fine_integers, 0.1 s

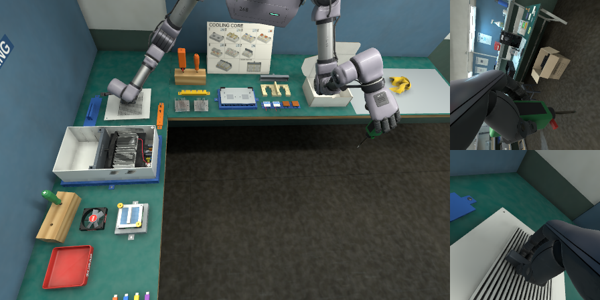R 188 -649 30, 0 0 -100, -95 -30 0, 9, tips 14 34 124, 21 58 125, 5 59 125, -12 59 122, -29 54 109. L 452 469 459, -15 55 -82, -97 -25 0, 35, tips 15 -22 124, 23 -72 126, 5 -72 125, -13 -72 121, -32 -68 109. Base. Camera 1070 -17 1067, -55 -2 -84, -16 98 8
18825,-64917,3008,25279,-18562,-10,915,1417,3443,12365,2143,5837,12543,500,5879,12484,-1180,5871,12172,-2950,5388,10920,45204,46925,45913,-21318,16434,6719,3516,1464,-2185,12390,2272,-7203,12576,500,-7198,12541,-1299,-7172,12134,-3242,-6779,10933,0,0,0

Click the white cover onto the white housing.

18828,-64915,3458,25296,-18576,3,0,2315,8304,9072,1942,2817,10934,500,4373,11687,-1075,5117,11891,-2988,5445,10919,45222,46925,46009,-21310,16427,6726,2022,2076,-7386,9638,2071,-4197,11478,500,-5500,12018,-1201,-6398,11949,-3542,-6483,10834,7,22,-4
